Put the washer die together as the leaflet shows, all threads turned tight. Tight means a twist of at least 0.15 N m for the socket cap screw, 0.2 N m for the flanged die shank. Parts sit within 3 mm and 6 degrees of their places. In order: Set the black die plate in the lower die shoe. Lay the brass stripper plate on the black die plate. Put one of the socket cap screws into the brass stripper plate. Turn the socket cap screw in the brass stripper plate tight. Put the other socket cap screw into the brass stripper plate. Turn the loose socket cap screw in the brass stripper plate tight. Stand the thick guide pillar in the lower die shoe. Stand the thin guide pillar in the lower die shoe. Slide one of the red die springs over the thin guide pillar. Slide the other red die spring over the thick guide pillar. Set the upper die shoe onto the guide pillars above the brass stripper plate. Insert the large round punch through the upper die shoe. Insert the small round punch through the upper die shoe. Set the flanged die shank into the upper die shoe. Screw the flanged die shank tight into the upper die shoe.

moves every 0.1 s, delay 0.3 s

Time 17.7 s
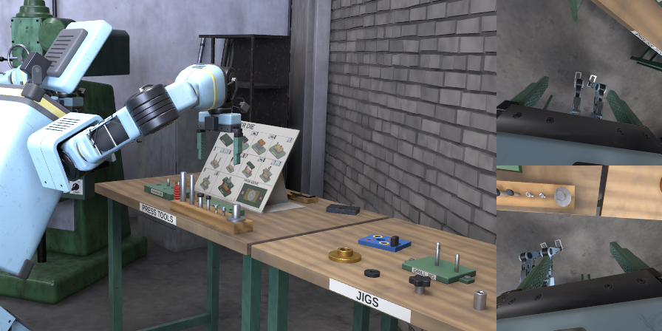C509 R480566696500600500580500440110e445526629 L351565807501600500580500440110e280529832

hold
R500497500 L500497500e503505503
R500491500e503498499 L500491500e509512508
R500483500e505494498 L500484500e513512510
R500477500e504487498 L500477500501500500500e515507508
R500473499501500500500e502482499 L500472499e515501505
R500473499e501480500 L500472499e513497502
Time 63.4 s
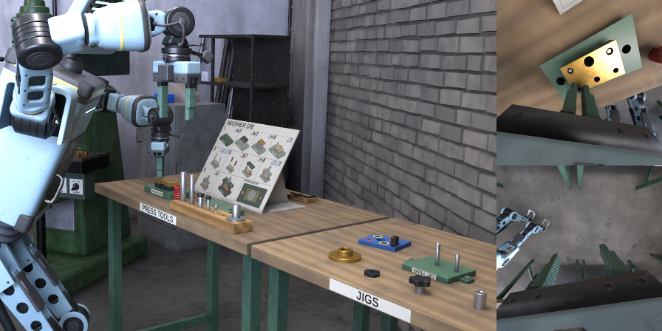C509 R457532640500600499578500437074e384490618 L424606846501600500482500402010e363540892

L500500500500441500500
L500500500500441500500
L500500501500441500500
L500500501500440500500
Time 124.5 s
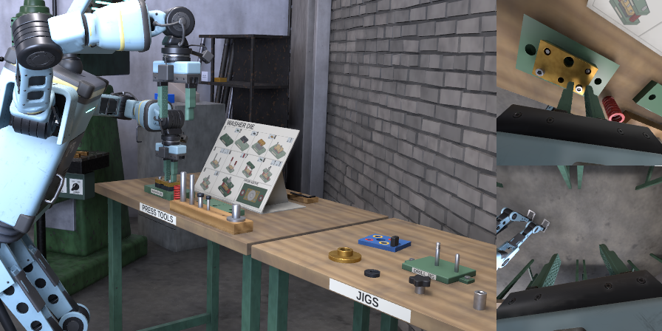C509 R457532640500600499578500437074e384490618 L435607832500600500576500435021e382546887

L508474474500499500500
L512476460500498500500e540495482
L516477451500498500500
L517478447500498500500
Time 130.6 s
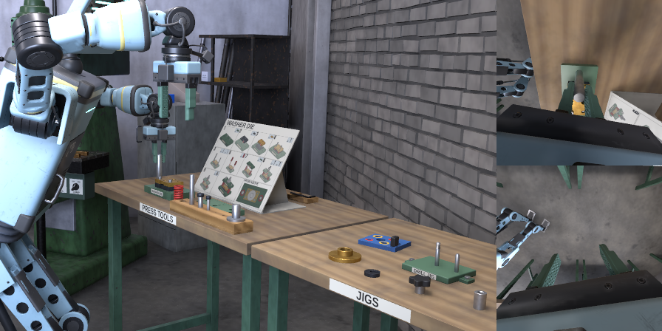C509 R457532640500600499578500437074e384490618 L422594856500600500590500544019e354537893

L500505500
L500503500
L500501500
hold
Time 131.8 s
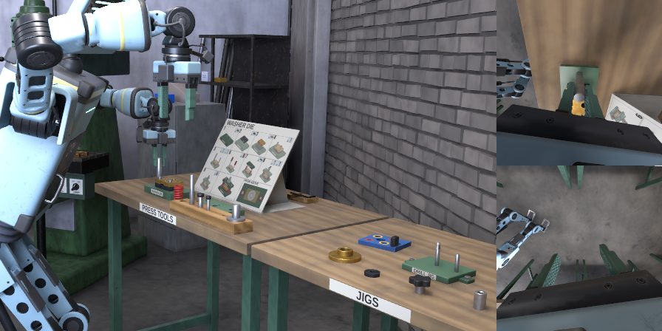C509 R457532640500600499578500437074e384490618 L422597856500600500590500544019e354537893

hold
hold
hold
L500495500
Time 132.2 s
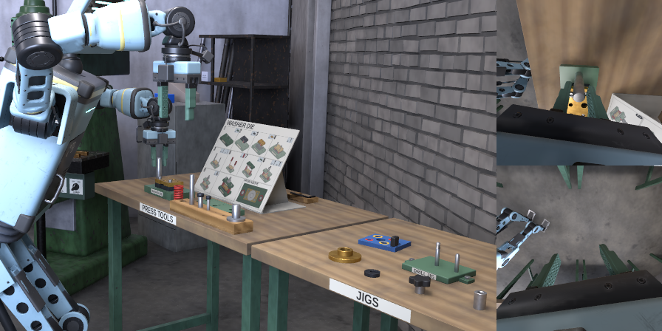C509 R457532640500600499578500437074e384490618 L422598856500600500590500544029e354537893

L500482500
L501470497500502500500
L505463489500508500500
L509466478500516500500
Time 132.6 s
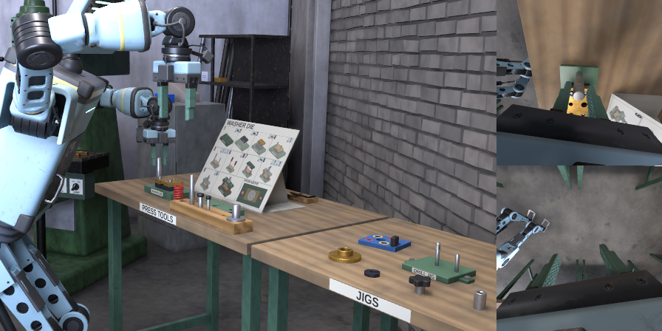C509 R457532640500600499578500437074e384490618 L422596856500600500590500544029e354537893

L515478466500526500500
L520490456500535500500
L522497449500539500500
L523499447500541500500e559504483
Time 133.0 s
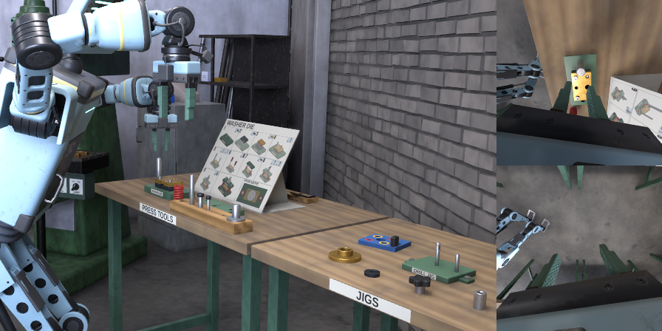C509 R457532640500600499578500437074e384490618 L425581850501600500596500528029e359537892

L523500446500542500500
L523500447500541500500
L522501446499541500500
L523500446499541500500
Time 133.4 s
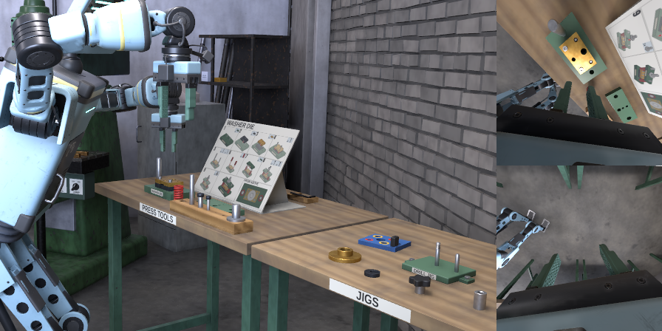C509 R457532640500600499578499437074e384490618 L434580827500600500595500468029e383540887

L523500447500541500500e547500461
L523499447500541500500e543496458
L522499447500541500500e537488458
L522500448499540500500e532488457
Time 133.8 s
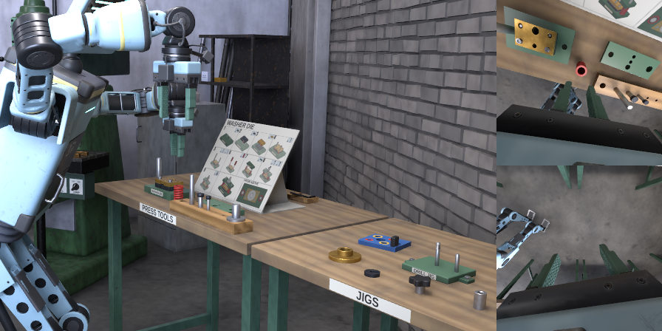C509 R457532640500600499578500437074e384490618 L444580804500600500558500419029e407542873

L521502452499537500500
L517507460500531500500
L511513474500520499500
L506515488499510499500
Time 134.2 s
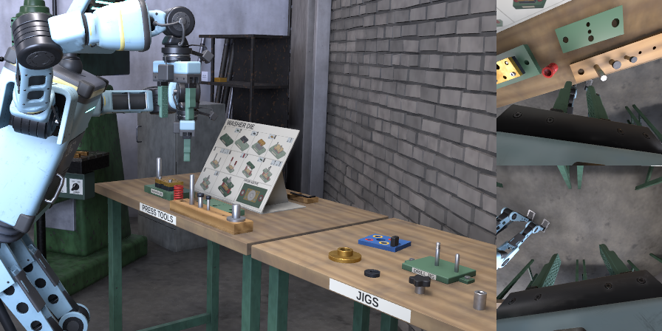C509 R457532640500600499578500437074e384490618 L454580781500600500501500400029e424538854

L502509497
L500503500
L499500500500500500500
L500500500
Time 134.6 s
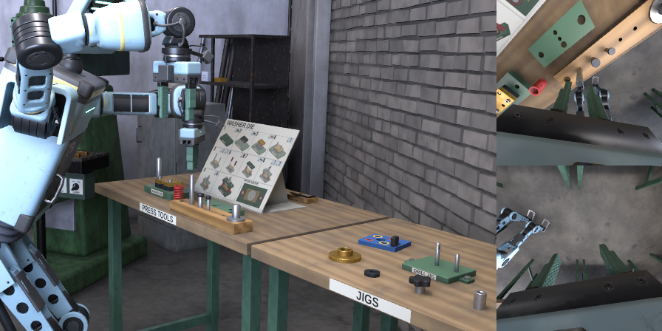C509 R457532640500600499578500437074e384490618 L458585771500600500475500403029e430540843

hold
L500500500
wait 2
L500511500
L500523500
L500527500
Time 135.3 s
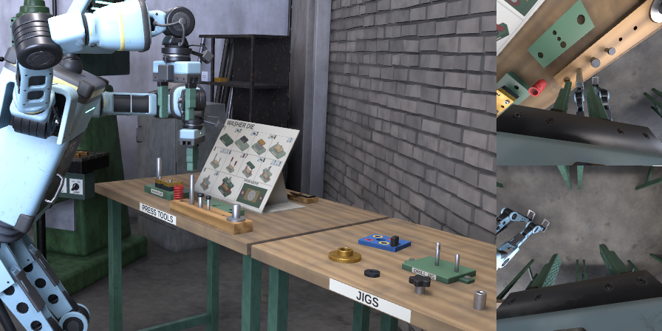C509 R457532640500600499578500437074e384490618 L458585771500600500475500403029e430541843

L500522500
L500513500
L500505500500500500471
hold
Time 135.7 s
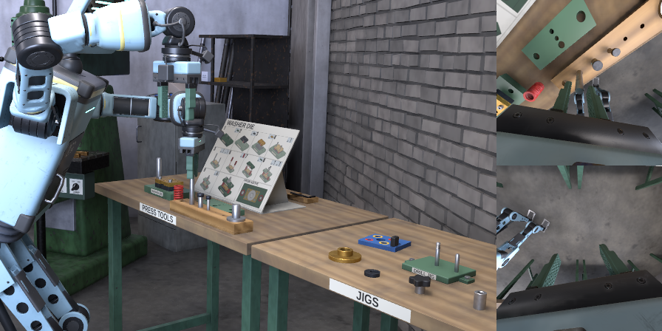C509 R457532640500600499578500437074e384490618 L458593771500600500475500403029e430545843

hold
hold
L500497500
L500486500
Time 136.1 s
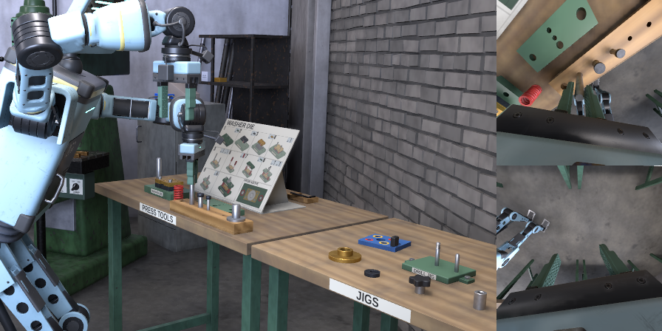C509 R457532640500600499578500437074e384490618 L458596771500600500475500403016e430546843

L500472501
L498462508500501500500
L495461517500502500500
L492470532500503500500
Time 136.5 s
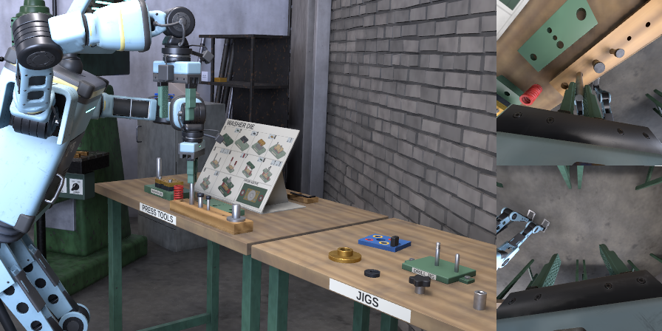C509 R457532640500600499578500437074e384490618 L458594771500600500475500403015e430545843

L489483544500503500500
L487491553500504500500
L486494556500505500500e466496545
L485495556500505501500
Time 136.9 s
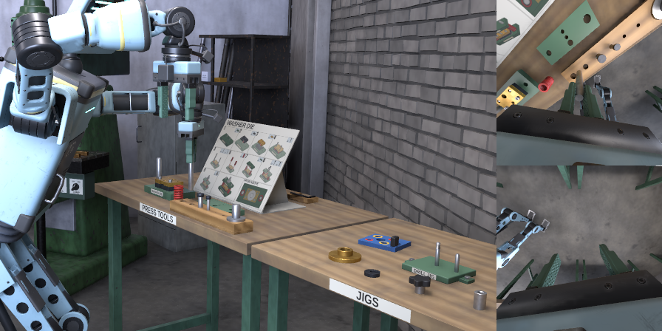C509 R457532640500600499578500437074e384490618 L456579779500600500472500404015e427538849

L485495556500504501500
L486497554501504500500
L487503549501504500500
L491517538500503500500
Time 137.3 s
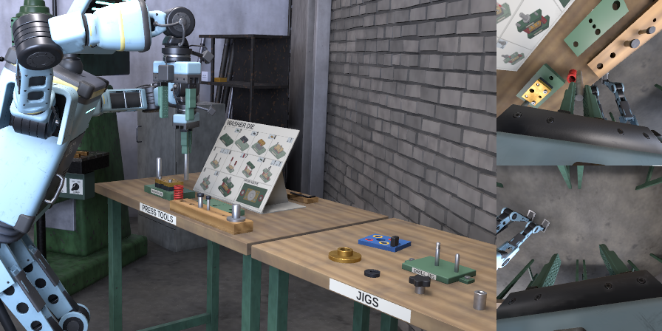C509 R457532640500600499578500437074e384490618 L450576802500600499466500406015e413537868

L494530526500502500500
L497533513
L499528503e494506503
L500516499
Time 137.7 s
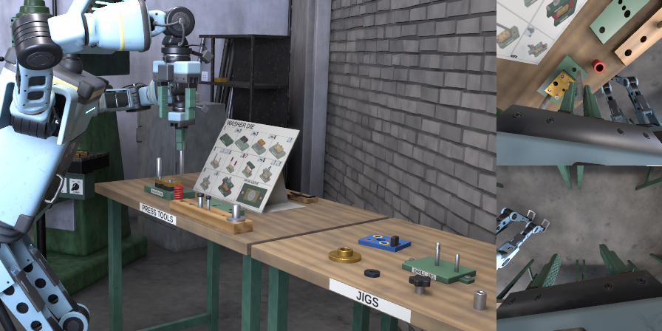C509 R457532640500600499578500437074e384490618 L445578823501600499461500408015e396539881

hold
hold
hold
hold
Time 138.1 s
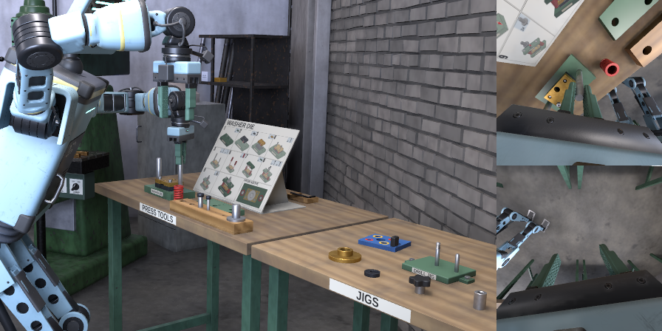C509 R457532640500600499578500437074e384490618 L444590826501600500460500408015e392542883

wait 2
L499501500
L498503501
L498504501
L499505500
L500505500
L501505500
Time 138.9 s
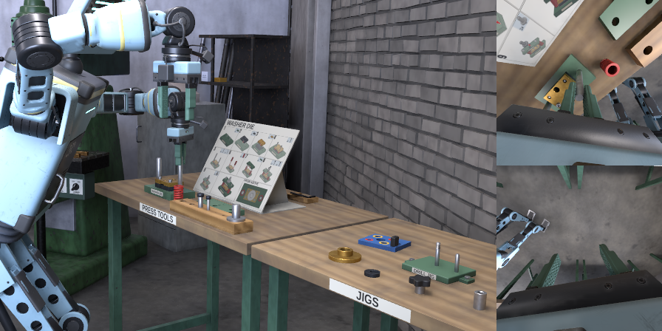C509 R457532640500600499578500437074e384490618 L444591826501600500460500408015e392542884

L501505500
L500505500
L499505500
L499505500
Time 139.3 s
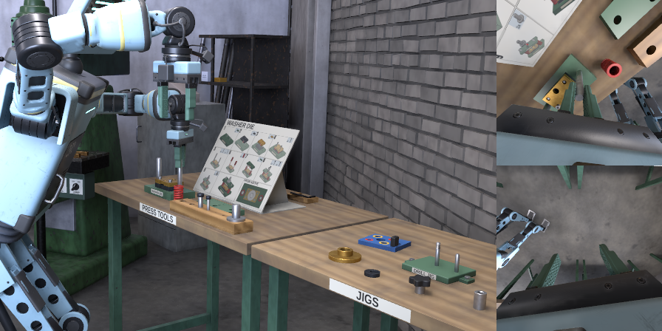C509 R457532640500600499578500437074e384490618 L444593827501600500460500408015e391543884

L500505500
L500505500
L500504500
hold
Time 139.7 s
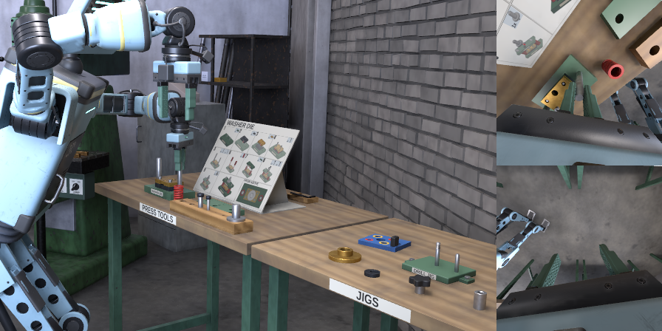C509 R457532640500600499578500437074e384490618 L444596827501600500460500408015e391544884

hold
L500501500500501500510
hold
L500500500
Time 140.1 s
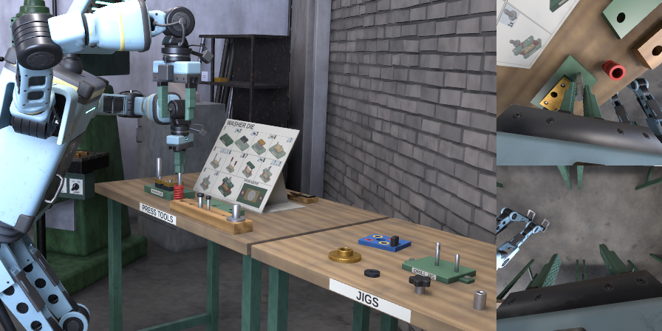C509 R457532640500600499578500437074e384490618 L444597826501600500460500408015e391545884

hold
hold
hold
L500493500
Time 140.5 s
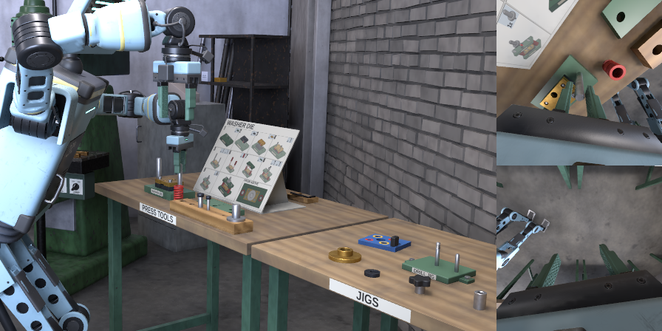C509 R457532640500600499578500437074e384490618 L444597827501600500459500409025e391545884

L500481500
L501471495
L500468487
L500479475500500501524
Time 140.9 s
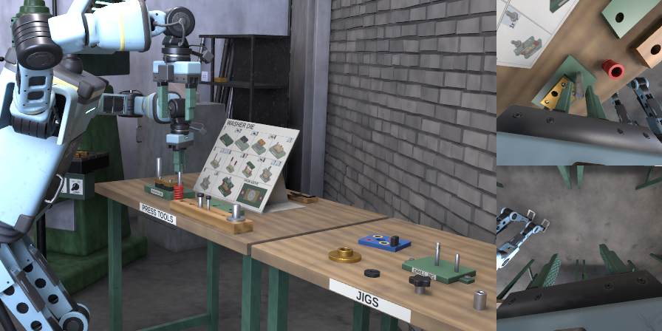C509 R457532640500600499578500437074e384490618 L444595827501600500459500409025e391544884

L500502464e528500482
L501522461
L500532466
L499533477
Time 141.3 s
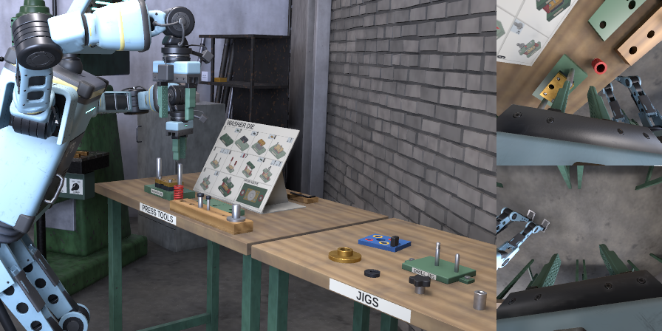C509 R457532640500600499578500437074e384490618 L444585819500600500459500409041e396541881

L499529490
L500520498
hold
L500501500
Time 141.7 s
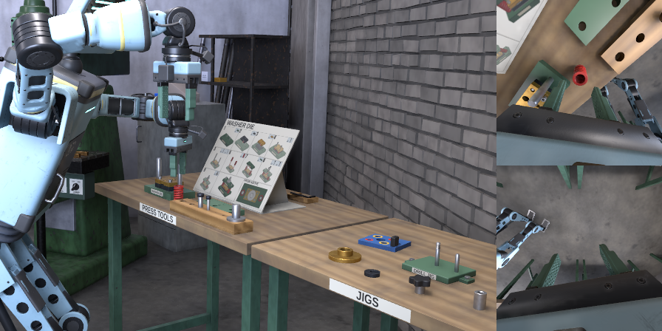C509 R457532640500600499578500437074e384490618 L444598806500600500459500409049e406547874

hold
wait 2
L502509500
L504518500
L503521500
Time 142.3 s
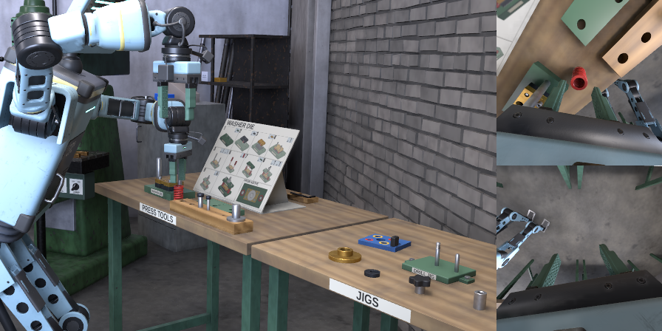C509 R457532640500600499578500437074e384490618 L444602806500600500459500409049e406549874

L501518500
L499511500
L500503500501500500460
L500500500500500500460
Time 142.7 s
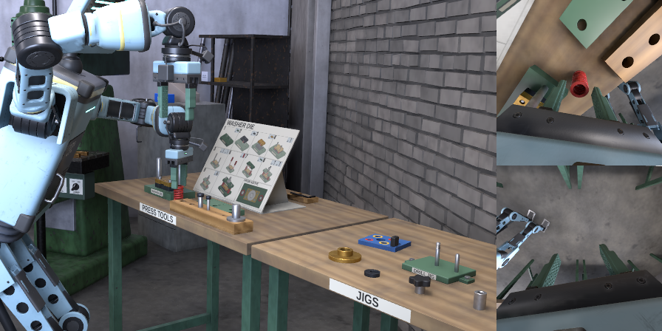C509 R457532640500600499578500437074e384490618 L445608806500600500459500409049e406552873

L500500500500500500460
L500500500500499500466
L500498500
L500488500500500500500
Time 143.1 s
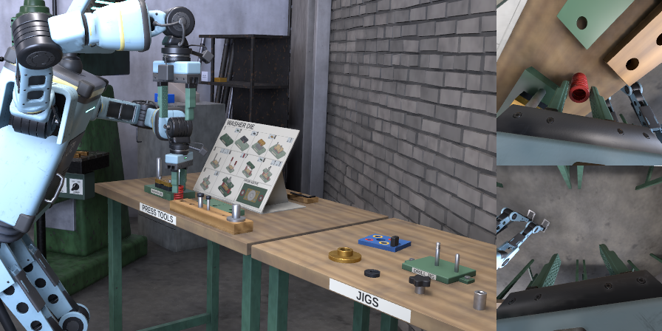C509 R457532640500600499578500437074e384490618 L445610806500600500459500409034e406553873

L500474500
L501460500e503480502
L500451500e504476501
L500448503e503476500
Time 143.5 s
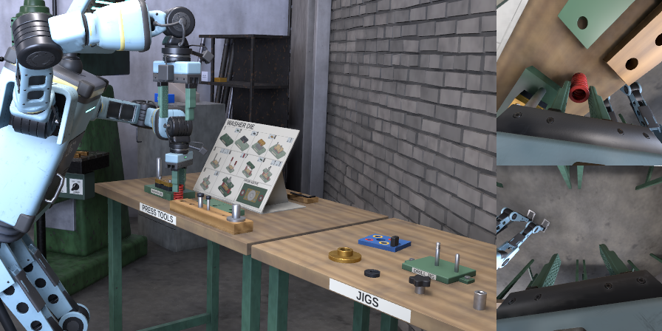C509 R457532640500600499578500437074e384490618 L445608806500600500460500408033e406552873

L500451507e499478503
L500459517
L500467527
L499479537
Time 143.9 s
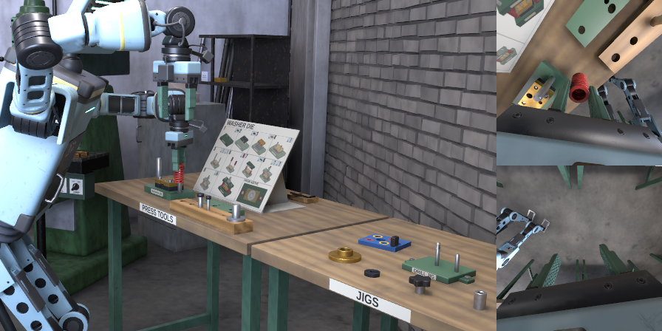C509 R457532640500600499578500437074e384490618 L445589806500600500460500409033e407543873

L498490542
L499504531
L500513516
L500511505
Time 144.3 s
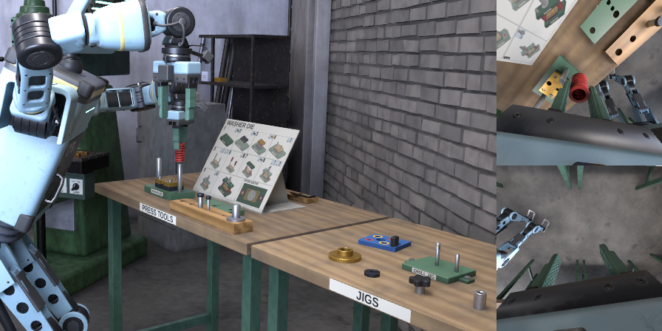C509 R457532640500600499578500437074e384490618 L444574817500600500460500409033e400537879

hold
hold
L500499500500501500500
hold
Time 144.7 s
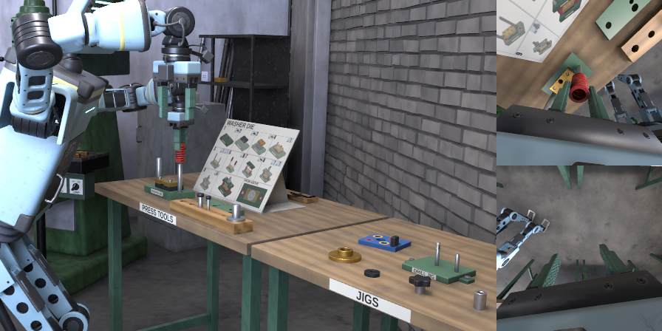C509 R457532640500600499578500437074e384490618 L444577826500600500460500409033e393539883

hold
hold
L500501499
L500503499
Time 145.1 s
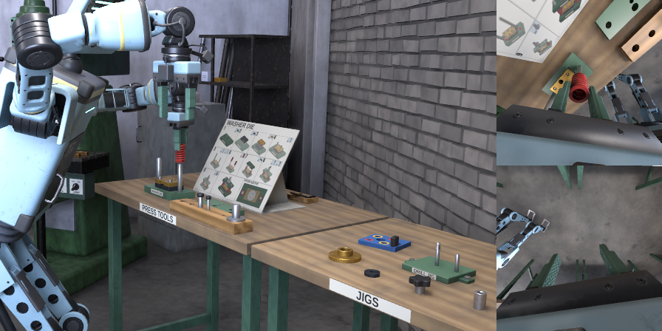C509 R457532640500600499578500437074e384490618 L444577826500600500459500409033e393539883

L500508500
L500514500
L500521500
L500526500
L499530500
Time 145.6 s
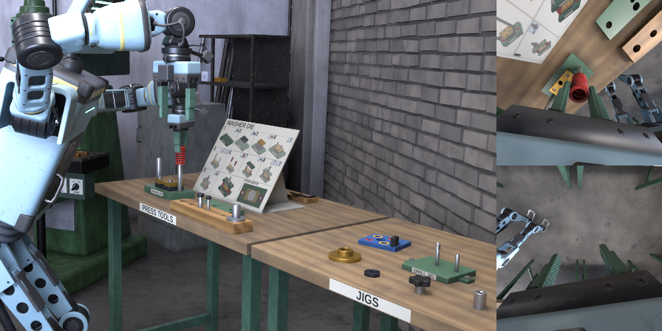C509 R457532640500600499578500437074e384490618 L444580826500600500459500409033e393539883

L499530500e497507501
L500530500e498505501
L500528500e498509500
L500519500e499507500
